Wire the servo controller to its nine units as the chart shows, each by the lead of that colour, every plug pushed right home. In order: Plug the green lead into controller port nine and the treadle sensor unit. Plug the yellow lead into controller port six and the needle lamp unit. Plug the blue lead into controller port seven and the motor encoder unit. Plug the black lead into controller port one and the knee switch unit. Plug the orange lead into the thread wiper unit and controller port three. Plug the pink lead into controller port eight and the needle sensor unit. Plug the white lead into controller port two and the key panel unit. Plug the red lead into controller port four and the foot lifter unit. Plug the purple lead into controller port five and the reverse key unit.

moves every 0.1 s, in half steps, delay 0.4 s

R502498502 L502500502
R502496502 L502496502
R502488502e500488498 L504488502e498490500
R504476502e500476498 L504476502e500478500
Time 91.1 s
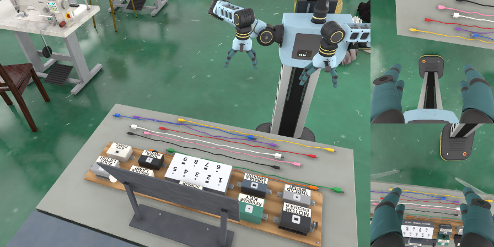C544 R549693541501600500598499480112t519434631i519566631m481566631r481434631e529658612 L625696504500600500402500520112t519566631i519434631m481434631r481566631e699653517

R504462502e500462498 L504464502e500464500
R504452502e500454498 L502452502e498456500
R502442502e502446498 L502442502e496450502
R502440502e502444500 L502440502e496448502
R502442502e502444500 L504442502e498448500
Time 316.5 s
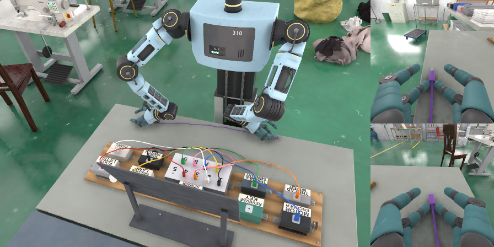C544 R415764531413542525527500596043t518471631i519530631m481513631r481487631e423676520 L584764494586542472470500405044t519530631i519470631m481488631r481512631e564690460

Rr500501500 Lm500516492
Lm499513493r500488494
Lm499512494
Lm499512494
Lm499512494
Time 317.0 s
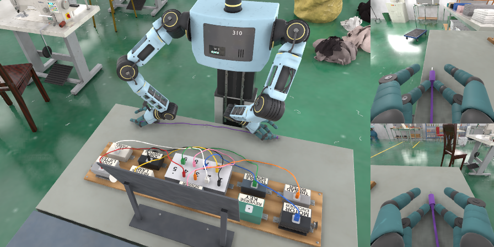C544 R415764531413542525527500596043t518471631i519530631m481513631r481487631e423676520 L584764494586542472470500405044t519530631i519470631m481491631r481509630e564690460

Lm499512494
Lm499512494
Rr500500499
Rr500499499
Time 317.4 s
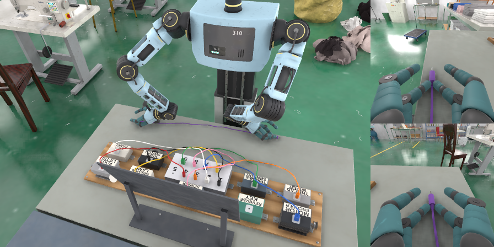C544 R415764531413542525527500596043t518471631i519530631m481513631r481488631e423676520 L584764494586542472470500405044t519530631i519470631m481491630r481509630e565690459

hold
Rr500499500
Rr500500501
hold
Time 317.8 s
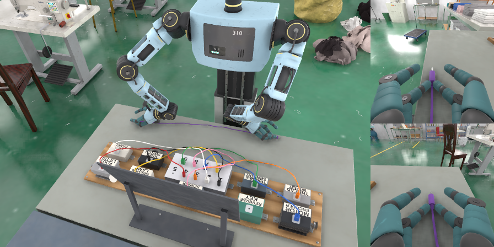C544 R415764531413542525527500596043t518471631i519530631m481513631r481488631e423676520 L584764494586542472470500405044t519530631i519470631m481491630r481509630e565690459

hold
hold
hold
Rm500485493r500514493
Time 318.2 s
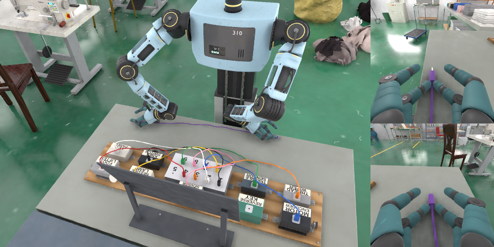C544 R415764531413542525527500596043t518471631i519530631m481513631r481487631e423676520 L584764494586542472470500405044t519530631i519470631m481491630r481509630e564690460

Rm500484493r500516493
Rm500484492r500516492
Rm500484492r500516492
hold
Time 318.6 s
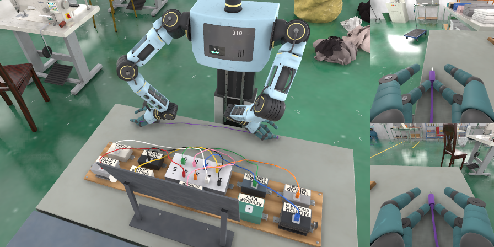C544 R415764531413542525527500596043t518471631i519530631m481512631r481488631e423676520 L584764494586542472470500405044t519530631i519470631m481491630r481509630e564690460

hold
hold
hold
hold
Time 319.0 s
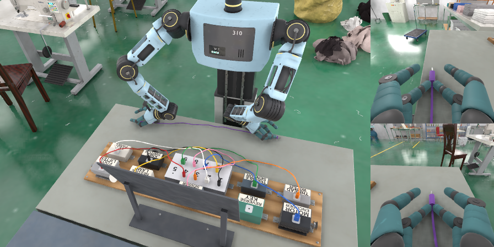C544 R415764531413542525527500596043t518471631i519530631m481508629r481491630e423676520 L584764494586542472470500405044t519530631i519470631m481491630r481509630e564690460

R518480496498500498500 L486482504500500504500
R534460488496502494500 L472462504502498508500
R548440468492504484500 L458438486504498518500
R555430447488506474500 L454426460506496528500
R553428425484506466500 L459426428508496538500
R547434408482508462500 L469434406508494542500
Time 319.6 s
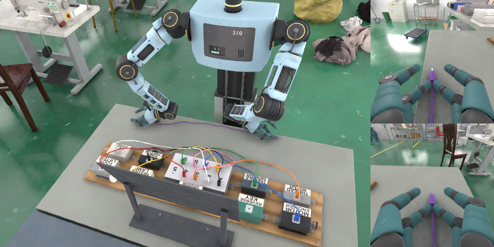C544 R417761530413543525527500596043t518471631i519530631m481508629r481491630e422674520 L582761494585544473470500405044t519530631i519470631m481491630r481509630e564688458

R543438402482508460500 L475438392508494542500
R541442400480508460500e476436514 L477440388508494542500
R541442400480508460500 L475442388508496542500
R539444400480508460500 L475444390508496542500
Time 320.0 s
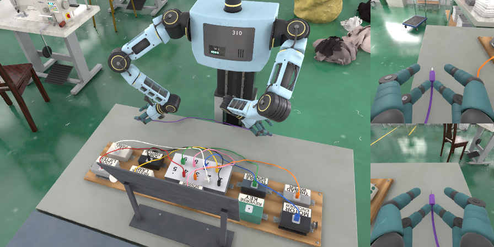C544 R426750519424561523531503595043t518471631i519530631m481508629r481491630e415663522 L574749484575562477473498404044t519530631i519470631m481491630r481509630e568674443

R539446400480508460500 L475444390508496544500
R539446400480506460500 L475444390506494544500e640424497
R541446400480506460500 L475444390506494544500e642444515
R541446400480506460500 L477446388506494542500e630456527
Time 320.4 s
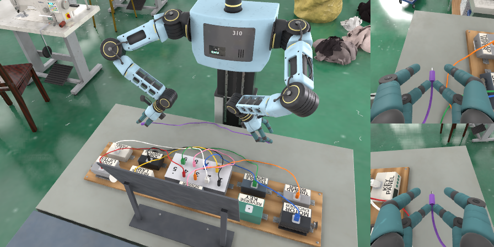C544 R433740501443580519537505593043t518471631i519530631m481508629r481491630e411653524 L569740465557581484477497403044t519530631i519470631m481491630r481509630e584653431

R541448400480508458500 L477448388508496542500e608458531
R541452400480508458500 L475452388508496544500e586462535
R541460396480508458500 L471460386506496544500e568478531
R543470394480508458500 L469468384506494544500
